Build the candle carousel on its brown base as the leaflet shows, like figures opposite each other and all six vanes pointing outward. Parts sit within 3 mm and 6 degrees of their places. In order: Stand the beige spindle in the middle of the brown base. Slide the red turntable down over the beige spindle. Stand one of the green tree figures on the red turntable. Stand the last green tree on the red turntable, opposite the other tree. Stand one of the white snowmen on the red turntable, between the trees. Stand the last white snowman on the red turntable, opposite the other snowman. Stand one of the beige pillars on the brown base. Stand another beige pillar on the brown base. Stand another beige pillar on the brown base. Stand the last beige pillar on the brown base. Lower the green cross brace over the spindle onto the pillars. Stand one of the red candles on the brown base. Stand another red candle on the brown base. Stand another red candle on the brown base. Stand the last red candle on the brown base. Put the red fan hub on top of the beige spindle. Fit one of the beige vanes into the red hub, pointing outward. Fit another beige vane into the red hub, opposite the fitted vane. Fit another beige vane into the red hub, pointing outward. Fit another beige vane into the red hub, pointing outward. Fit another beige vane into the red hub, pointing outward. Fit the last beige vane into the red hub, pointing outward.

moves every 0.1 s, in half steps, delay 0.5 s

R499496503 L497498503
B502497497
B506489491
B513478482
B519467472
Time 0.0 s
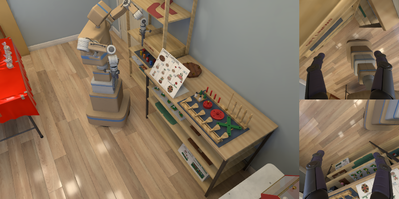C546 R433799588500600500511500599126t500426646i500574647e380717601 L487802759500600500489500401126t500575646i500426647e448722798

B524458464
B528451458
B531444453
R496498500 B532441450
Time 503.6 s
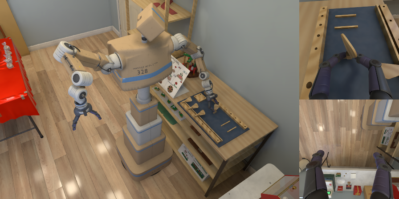C546 R417738435500600500586500551126t500426646i500574647e394657484 L643841553534572439413500451012t500515646i500487646e600749630

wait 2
L498498502
L498502502
L498504502
L500504502
L498502502502500500500
L498502500
L498502500
hold
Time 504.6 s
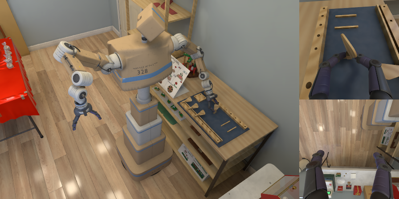C546 R417738435500600500586500551126t500426646i500574647e394657484 L643841553534571439413500451012t500515646i500486646e599750629

L500500502
L500500502
L498502502
Lt500495498i500506498
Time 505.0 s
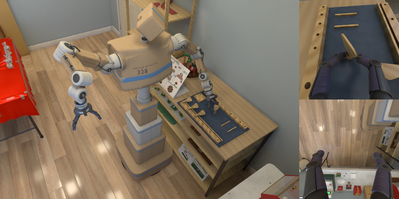C546 R417738435500600500586500551126t500426646i500574647e394657484 L644842553534572440413500451012t500515646i500486646e599750629

L500496502t500494498i500508497
hold
hold
hold
hold
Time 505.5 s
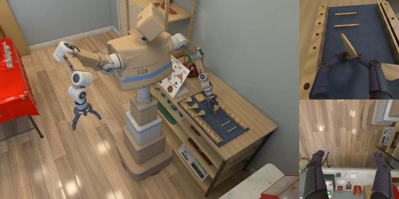C546 R417738435500600500586500551126t500426646i500574647e394657484 L643843553534572440413500451012t500515646i500486646e599751628

hold
L498498502t500497499i500504499
Lt500501500i500501500
Lt500502500i500498500
Lt500504500i500496500
Lt500508500i500492500
Lt500507500
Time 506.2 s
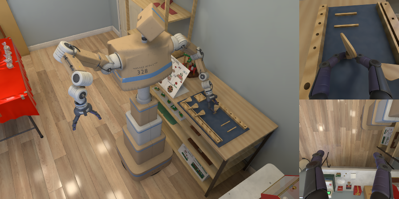C546 R417738435500600500586500551126t500426646i500574647e394657484 L644843553534572440413500451011t500514646i500486646e599751628

Lt500504500
hold
Li500499500
hold
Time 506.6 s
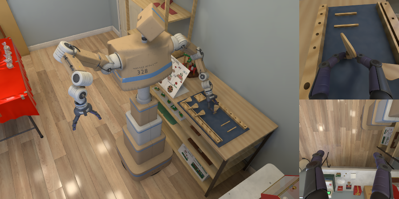C546 R417738435500600500586500551126t500426646i500574647e394657484 L643843553534572440413500451016t500517646i500484646e599751628

L498496502
L498494504
L496490508
L492484512
L488478516
L488476520
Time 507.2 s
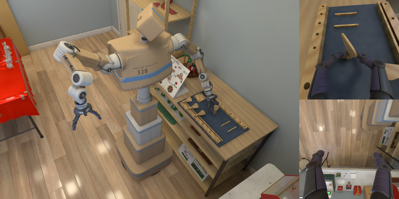C546 R417738435500600500586500551126t500426646i500574647e394657484 L643843553534572440413500451029t500523646i500477647e599751628

L488476520
L490476518
L492480514
L494488510
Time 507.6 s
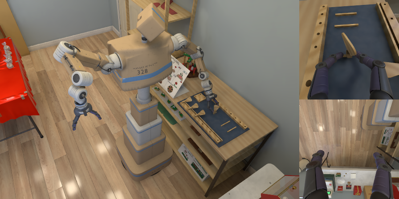C546 R417738435500600500586500551126t500426646i500574647e394657484 L643841554534572440413500451029t500523646i500477647e599749630

L496492506
hold
hold
hold
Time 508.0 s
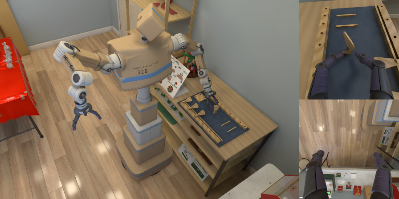C546 R417738435500600500586500551126t500426646i500574647e394657484 L641837558534572440413500451029t500523646i500477647e600744635

hold
hold
hold
hold
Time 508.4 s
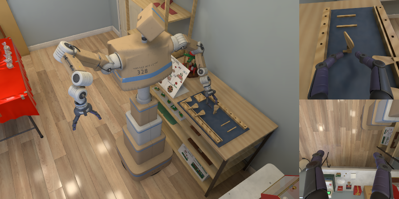C546 R417738435500600500586500551126t500426646i500574647e394657484 L640835559534572440413500451029t500523646i500477647e600743636

L498488502t500499500i500501500
L498476502
L500458502
L498444502
L500436502
L500438500
L500450500e528448497
L498466500e522460496
hold
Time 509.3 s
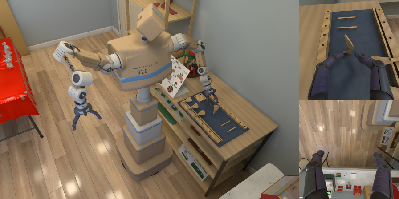C546 R417738435500600500586500551126t500426646i500574647e394657484 L640831559534572440413500451028t500523646i500478646e602739638

hold
hold
R498492502 L498492502e492502506
R498480502e502482498 L498478502e476502516
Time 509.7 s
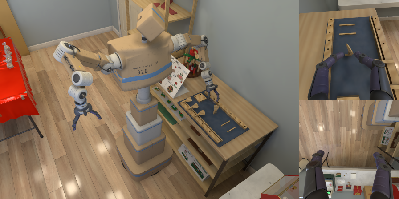C546 R417738435500600500586500551126t500426646i500574647e394656484 L640819559534572440413500451028t500523646i500478646e608727639

R498464502e502466500 L498462502e460500525
R498450502e502454500 L498450502e451500529
R498444502e504450502 L500442502e442502527
R498448502e504452500 L500448502e442510519
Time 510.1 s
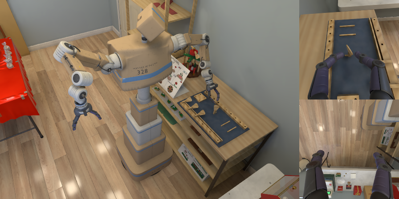C546 R417738435500600500586500551126t500426646i500574647e394657484 L640818559534572440413500451028t500523646i500478646e609725639

R498458502e500458498 L500458502e440518509
R498474502e498470496 L498474500e442528497
Le460528495
hold
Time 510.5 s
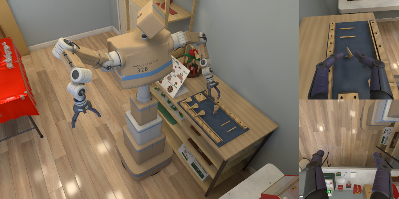C546 R417731435500600500586500551126t500426646i500574647e394650484 L640811559534572440413500451028t500523646i500478646e602725643

hold
R500496502
hold
B502497500
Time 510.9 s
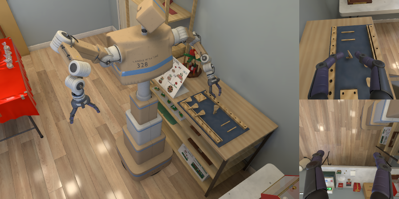C546 R417723435500600500586500551126t500426646i500574647e394642484 L640803559535572440413500451028t500522646i500478646e590728646

L498498502 B509488500
B518477499
B526466499
B532458499
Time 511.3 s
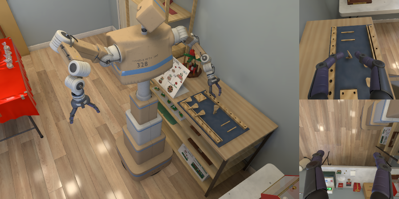C546 R417723435500600500586500551126t500426646i500574647e394642484 L640803559534572440413500451028t500522646i500478646e588730645

B536452499
B538448499
B537449499
B534455499
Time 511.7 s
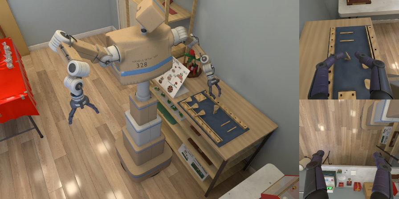C546 R415722432500600500586500551126t500426646i500574647e392642479 L638803555534572439413500451028t500522646i500478646e586730640

B529462499
B521472500
B512484500
hold
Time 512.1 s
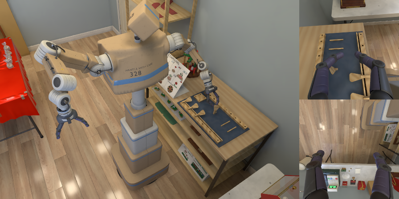C546 R405723408500600500586500551126t500426646i500574647e383642457 L629803532534572440413500451028t500522646i500478646e577730618

hold
hold
hold
hold
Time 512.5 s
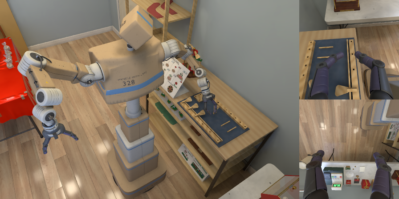C546 R397724389500600501586499551126t500426646i500574647e375642440 L621803513534572440413501451028t500522646i500478646e570730600

hold
hold
hold
hold
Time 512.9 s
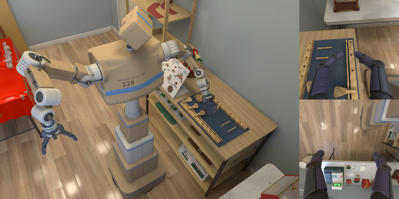C546 R397722390500600500586500551126t500426646i500574647e374642438 L621803512534572439413500451028t500522646i500478646e569730598

hold
L502498504504506502500
L504498510510512506500
L508500518520522510500
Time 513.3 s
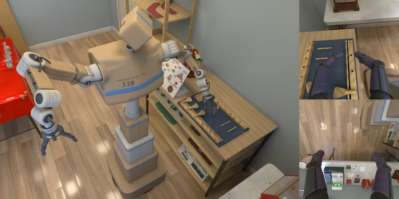C546 R397723388500600501586500551126t500426646i500574647e374642438 L620803511534572440413500451028t500522646i500478646e569730598

L513502526530532513500
L517508530538540513500
L519512536546546513500
L521516539550548509500
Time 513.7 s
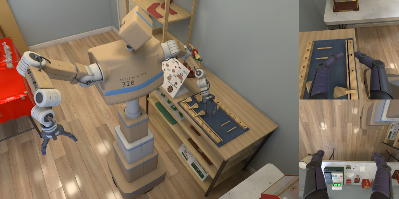C546 R397723389500600500586500551126t500426646i500574647e374642438 L620803512533573440412500452028t500522646i500478646e570729598

L523518543552548505500
L519522542552548501500
L515526538552550497500
L513530534552552493500
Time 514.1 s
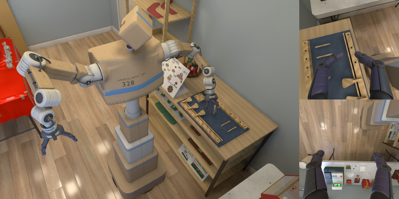C546 R397723389500600500586500551126t500426646i500574647e374642438 L622805516515585450404501472027t500522646i500478646e584720593

L511534534552552489500
L511538534550552483500
L511542534548550479500
L511546534545550473500
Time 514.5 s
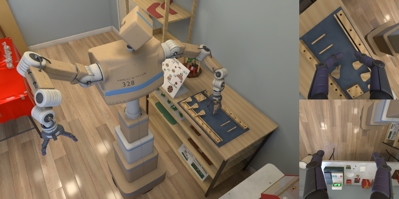C546 R397723389500600500586500551126t500426646i500574647e374642438 L627810525500598480400501505027t500522646i500478646e597717577

L511550534541550469500
L509556536537550465500
L507560538535550463500
L505554534529542465500
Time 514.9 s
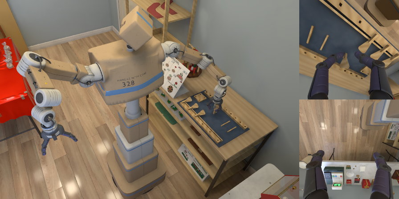C546 R397723389500600500586500551126t500426646i500574647e374642438 L630817533506599514408500540027t500522646i500478646e598723562

L503546526521536469500
L500532516512526480500
L498518510506516488500
L496510504502508494500
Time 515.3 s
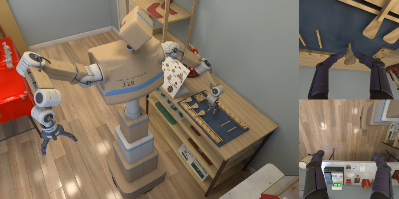C546 R397723389500600500586500551126t500426646i500574647e374642438 L634827541534587535428500569027t500522646i500478646e595730557

L496506504502504496500
hold
hold
L498498500
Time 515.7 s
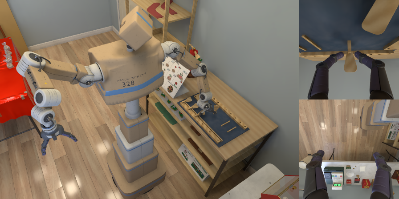C546 R397723389500600500586500551126t500426646i500574647e374642438 L637836547559572537447499585027t500522646i500478646e590737556

hold
hold
L502500502t500498499i500503499
L504506506t500494499i500508498
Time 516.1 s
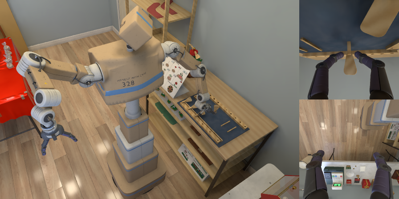C546 R397723389500600500586500551126t500426646i500574647e374642438 L637838548562570536450500587027t500522646i500478646e589738556

L510512508500502500500t500498500i500502500
L514516512t500496499i500506499
L518518512t500501501i500498501
L518518512498502500500
L516516510
L510512510
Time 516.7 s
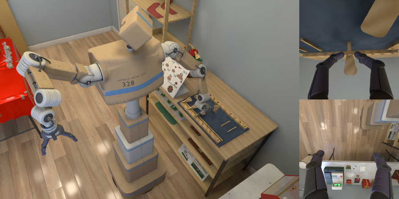C546 R397723389500600500586500551126t500426646i500574647e374642438 L637838548562570536450499587023t500520645i500481646e589738555

L506508508
L504502504
L502500502
L502498502
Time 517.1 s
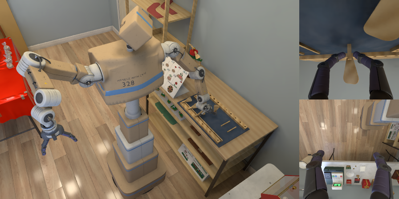C546 R397723389500600500586500551126t500426646i500574647e374642438 L641843550562570535451500587020t500519646i500483646e587741552

hold
hold
L498498502
hold
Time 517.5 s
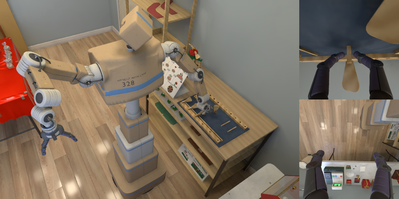C546 R397723389500600500586500551126t500426646i500574647e374642438 L642845551563570535452500587021t500520646i500481646e585743550

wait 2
Lt500494500i500504501
hold
Lt500494500i500505500
Lt500494500i500506500
Lt500494500i500506500
Lt500499499i500502499
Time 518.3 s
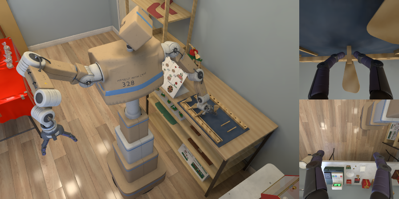C546 R397723389500600500586500551126t500426646i500574647e374642438 L643845551563570535452500587021t500520646i500481646e585743550

Lt500496497i500508496
Lt500492496i500513494
Lt500490495i500515493
Lt500490496i500514494
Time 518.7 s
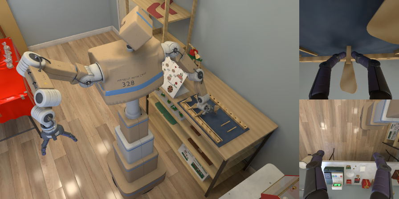C546 R397723389500600500586500551126t500426646i500574647e374642438 L643845551563570535452500587010t500513646i500486647e585743550

hold
hold
L500492502
L500484502
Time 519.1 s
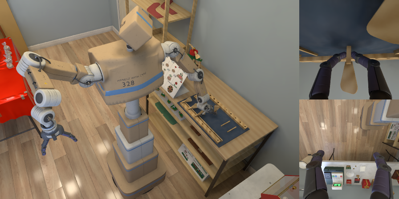C546 R397723389500600500586500551126t500426646i500574647e374642438 L643845551563570535452500587008t500512646i500487646e585743550

L498474508500504500500
L494464514498508502500
L493456528496514506500
L491454540496520512500
L487454554494528516500
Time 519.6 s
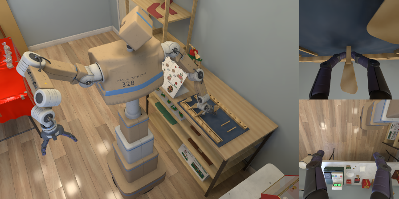C546 R397723389500600500586500551126t500426646i500574647e374642438 L643845551563570535452500588007t500511646i500488646e585743550

L484456562494534518500
L482458566494536518500
L482460566494536520500
L482462566496536520500
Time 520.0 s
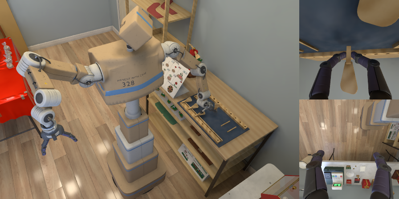C546 R397723389500600500586500551126t500426646i500574647e374642438 L642838554563571531456500590007t500511646i500488646e591735560

L482462566496538520500
L482462564498538520500
L484462564498538520500
L484464562500536520500
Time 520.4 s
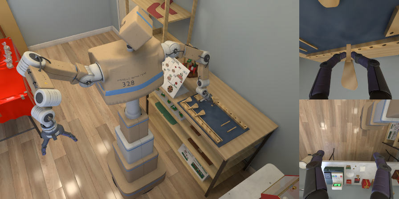C546 R397723389500600500586500551126t500426646i500574647e374642438 L639830565559579515476499597007t500511646i500488646e597719574

L486464562502536520500
L486464564504536520500
L484464562504536520500
L484464562506536518500
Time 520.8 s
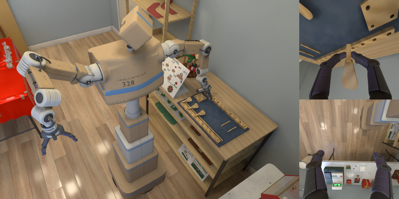C546 R397723389500600500586500551126t500426646i500574647e374642438 L635823577550587500502499600007t500511646i500488646e598705582

L484464562506536518500
L484464562508536518500
L483464560508534518500
L483464560510536516500
